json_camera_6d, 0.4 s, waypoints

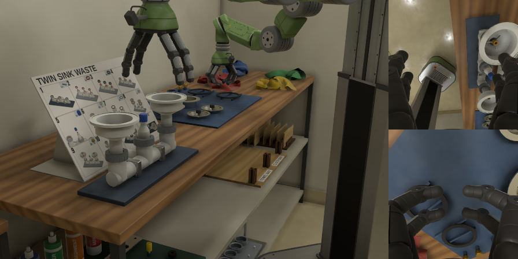R 118 -191 1937, -1 96 30, -90 12 -43, 24, tips 18 -20 131, 18 20 131, -18 20 131, -18 -20 131. L -81 -121 976, 0 95 31, -83 -18 54, 126, tips 18 74 147, 18 -74 147, -18 -74 147, -18 74 147. Base. Camera 492, 0 -95 -31
{"right": {"position": [0.118, -0.191, 1.937], "rotation": [0.445, 0.269, -0.854, -0.896, 0.124, -0.427], "gripper": 0.024, "thumb": [0.018, -0.020, 0.131], "index": [0.018, 0.020, 0.131], "middle": [-0.018, 0.020, 0.131], "ring": [-0.018, -0.020, 0.131]}, "left": {"position": [-0.081, -0.121, 0.976], "rotation": [-0.564, 0.251, -0.787, -0.826, -0.177, 0.536], "gripper": 0.126, "thumb": [0.018, 0.074, 0.147], "index": [0.018, -0.074, 0.147], "middle": [-0.018, -0.074, 0.147], "ring": [-0.018, 0.074, 0.147]}, "base": [0.000, 0.000, 0.000]}

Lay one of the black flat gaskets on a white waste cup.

{"right": {"position": [0.195, -0.190, 2.045], "rotation": [0.381, 0.281, -0.881, -0.924, 0.112, -0.365], "gripper": 0.024, "thumb": [0.018, -0.020, 0.130], "index": [0.018, 0.020, 0.130], "middle": [-0.018, 0.020, 0.131], "ring": [-0.018, -0.020, 0.131]}, "left": {"position": [-0.081, -0.121, 0.977], "rotation": [-0.564, 0.250, -0.787, -0.826, -0.177, 0.535], "gripper": 0.126, "thumb": [0.018, 0.074, 0.147], "index": [0.018, -0.074, 0.147], "middle": [-0.018, -0.074, 0.147], "ring": [-0.018, 0.074, 0.147]}, "base": [0.000, 0.000, 0.000]}
